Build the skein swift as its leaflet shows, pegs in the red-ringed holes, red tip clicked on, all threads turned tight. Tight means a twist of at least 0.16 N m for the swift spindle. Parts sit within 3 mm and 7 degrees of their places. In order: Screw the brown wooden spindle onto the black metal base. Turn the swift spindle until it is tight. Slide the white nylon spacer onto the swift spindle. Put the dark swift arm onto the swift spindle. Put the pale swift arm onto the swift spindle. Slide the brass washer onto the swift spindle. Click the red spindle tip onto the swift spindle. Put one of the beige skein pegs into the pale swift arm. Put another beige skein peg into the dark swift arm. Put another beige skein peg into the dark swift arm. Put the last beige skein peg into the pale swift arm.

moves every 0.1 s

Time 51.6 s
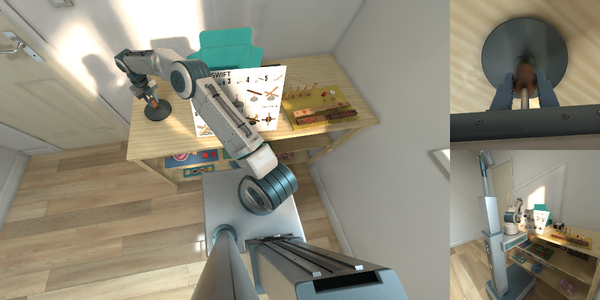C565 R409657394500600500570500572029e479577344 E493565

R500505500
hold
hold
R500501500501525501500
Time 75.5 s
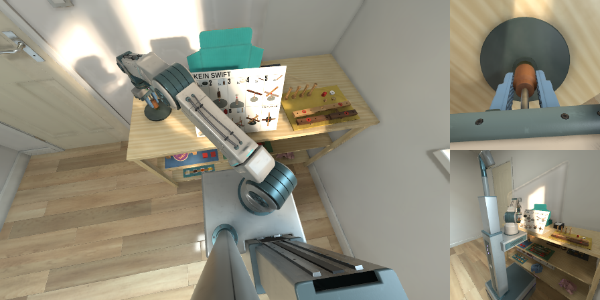C565 R409659394500600499450499414029e470575335 E493565

R501501499501566500500
R501501499501566500500
R501502499501565500500
R501502499501565500500
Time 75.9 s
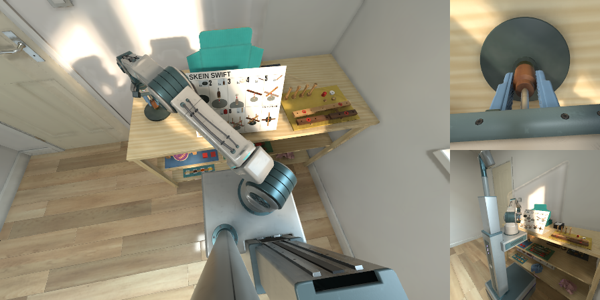C565 R409659394500600499400500497029e467576332 E493565

R501502499501565500500
R501502499501565500500
R501502499501565500500
R501502499501565500500
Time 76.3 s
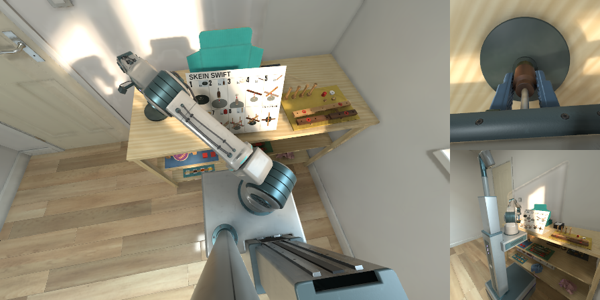C565 R409659394500600499435500576029e464576329 E493565

R500502499501566500500
R500502499501566500500e491505490
R500502500501565500500
R500502500501565500500
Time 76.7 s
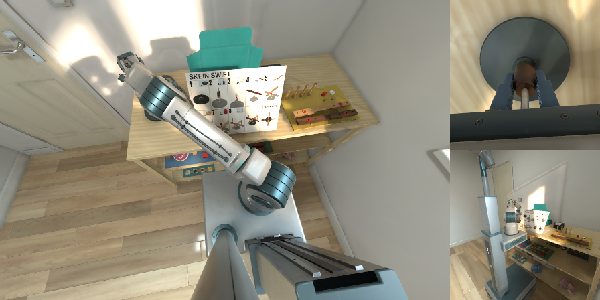C565 R410659394500600499520501598029e462578326 E493565

R500503500501565500500
R500503500501552500500
R500503500501529500500
hold
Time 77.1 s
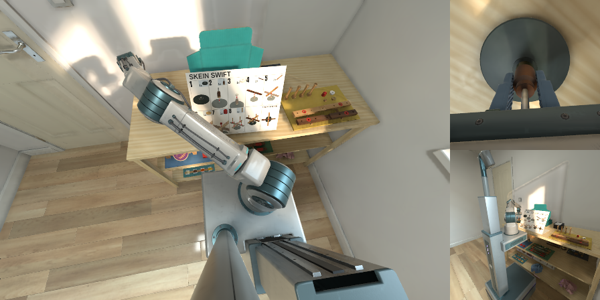C565 R409659394500600500569500572029e460579325 E493565

hold
R500502500500501500500
hold
R500502500500501500511
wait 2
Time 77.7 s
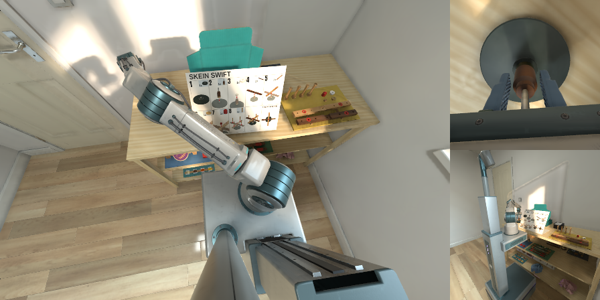C565 R409660394500600500570500571040e460579324 E493565

hold
R501498499
R501484499
R501466500
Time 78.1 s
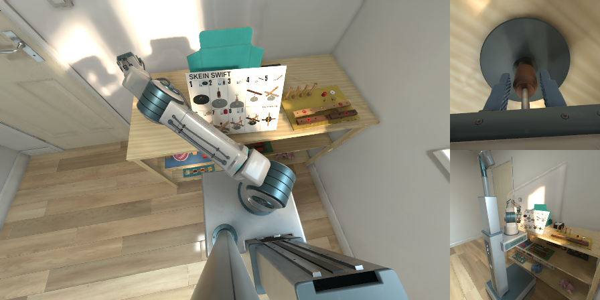C565 R410658394500600500571500571040e460578324 E493565

R504446501
R510436501501500501504
R524435502503499503500e515452482
R538441502505498505500
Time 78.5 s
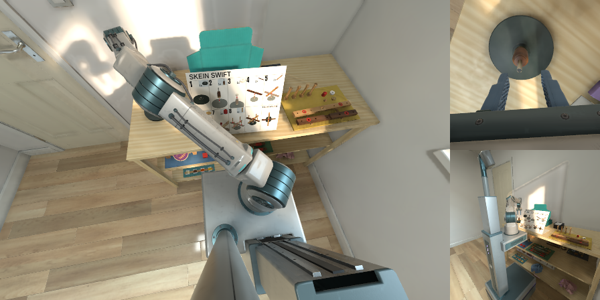C565 R412638394499600501570500571044e464565320 E493565

R549449503506498506500
R554453504506497507500
R557456504506497507500
R558457504506497507500
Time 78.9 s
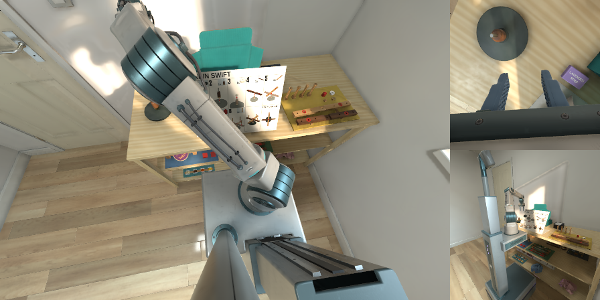C565 R434616395488599510567500574044e478542310 E493565

R559460505507498507500
R560462507506499507500
R562465508506501507500
R564468510505502506500
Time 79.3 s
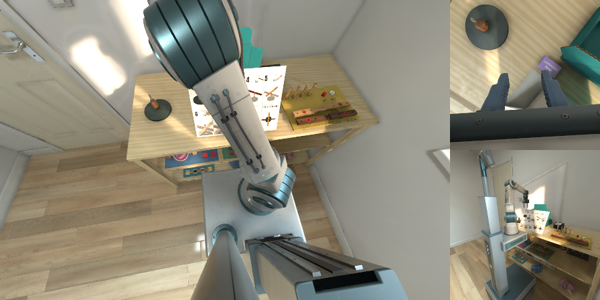C565 R458600398478596519566500575044e496527303 E493565

R565472511505503505500
R566475513504504504500
R567478515504506504500
R568481516503508504500
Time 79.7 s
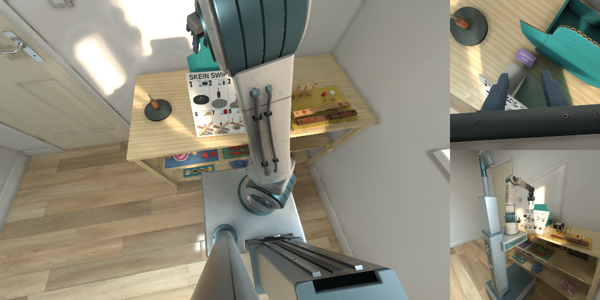C565 R484590402473593527570500571044e511520300 E493565

R569484518503509503500e518497502
R569487519502510502500
R568490520502511501500
R570493520502512501500
